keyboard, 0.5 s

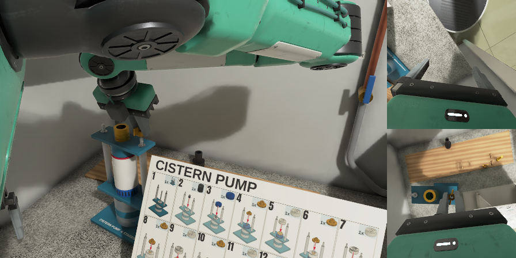R -112 321 619, 17 90 40, 92 0 -40, 15. L -386 460 441, 0 100 0, -93 0 -36, 110. Base. Camera 1402, 0 46 89, 100 0 0

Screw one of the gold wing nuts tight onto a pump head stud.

R> a1 f8 w1 x15
